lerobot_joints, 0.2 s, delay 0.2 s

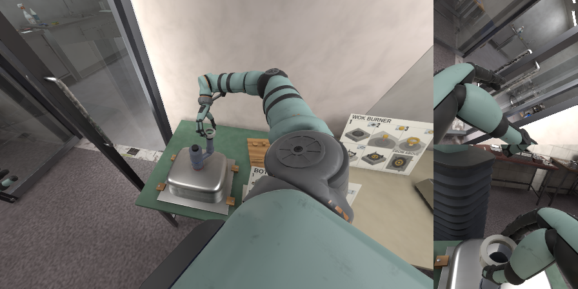R joints 64 70 -78 67 -83 118 64, 389 -365 339, -52 -1 -85, -3 100 0, 44, tips 13 11 104, 17 68 105, 4 69 105. L joints 14 27 -4 129 51 -57 124, 480 149 503, 43 -90 10, -88 -39 27, 81, tips 13 10 103, 18 -89 104, 3 -89 105. Torso joints 395. Base. Head -46 49. Camera 53 -57 783, 45 -47 -76, -72 -70 1
{"right_j1.pos": 64.1, "right_j2.pos": 70.0, "right_j3.pos": -77.7, "right_j4.pos": 67.1, "right_j5.pos": -82.6, "right_j6.pos": 118.4, "right_j7.pos": 63.7, "right_grip.pos": 55, "right_thumb_x.pos": 13.3, "right_thumb_y.pos": 11.3, "right_thumb_z.pos": 104.3, "right_index_x.pos": 17.1, "right_index_y.pos": 68.2, "right_index_z.pos": 105.1, "right_middle_x.pos": 3.8, "right_middle_y.pos": 68.6, "right_middle_z.pos": 104.8, "left_j1.pos": 14.0, "left_j2.pos": 26.6, "left_j3.pos": -4.2, "left_j4.pos": 128.7, "left_j5.pos": 50.7, "left_j6.pos": -56.5, "left_j7.pos": 123.6, "left_grip.pos": 100, "left_thumb_x.pos": 12.7, "left_thumb_y.pos": 10.3, "left_thumb_z.pos": 103.3, "left_index_x.pos": 17.8, "left_index_y.pos": -89.0, "left_index_z.pos": 104.3, "left_middle_x.pos": 3.4, "left_middle_y.pos": -89.5, "left_middle_z.pos": 105.3, "t1.pos": 394.6, "forward.pos": 0.0, "left.pos": 0.0, "turn_left.pos": 0.0, "pan.pos": -46.0, "tilt.pos": 48.8}

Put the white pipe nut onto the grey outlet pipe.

{"right_j1.pos": 62.1, "right_j2.pos": 69.0, "right_j3.pos": -77.1, "right_j4.pos": 66.7, "right_j5.pos": -82.0, "right_j6.pos": 115.3, "right_j7.pos": 63.7, "right_grip.pos": 37, "right_thumb_x.pos": 13.3, "right_thumb_y.pos": 31.4, "right_thumb_z.pos": 100.3, "right_index_x.pos": 16.7, "right_index_y.pos": 54.9, "right_index_z.pos": 103.1, "right_middle_x.pos": 4.0, "right_middle_y.pos": 62.5, "right_middle_z.pos": 103.7, "left_j1.pos": 14.0, "left_j2.pos": 26.6, "left_j3.pos": -4.1, "left_j4.pos": 128.7, "left_j5.pos": 50.7, "left_j6.pos": -56.5, "left_j7.pos": 123.6, "left_grip.pos": 100, "left_thumb_x.pos": 12.7, "left_thumb_y.pos": 10.2, "left_thumb_z.pos": 103.3, "left_index_x.pos": 17.8, "left_index_y.pos": -89.0, "left_index_z.pos": 104.3, "left_middle_x.pos": 3.4, "left_middle_y.pos": -89.5, "left_middle_z.pos": 105.3, "t1.pos": 394.6, "forward.pos": 0.1, "left.pos": 0.0, "turn_left.pos": 0.0, "pan.pos": -45.9, "tilt.pos": 48.8}
